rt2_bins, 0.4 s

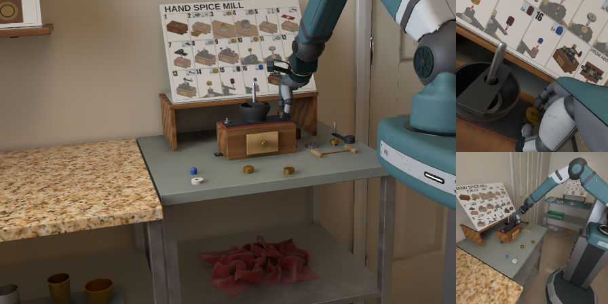R 98 -675 929, 18 -4 -98, -21 -98 0, 18, tips 16 24 106, 17 70 108, 7 43 73. Base. Camera 605 750 1273, -23 -93 -28, -97 25 -5

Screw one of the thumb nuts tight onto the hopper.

0 127 128 128 132 147 154 219 129 130 128 128 126 128 128 128 128 128 128 128
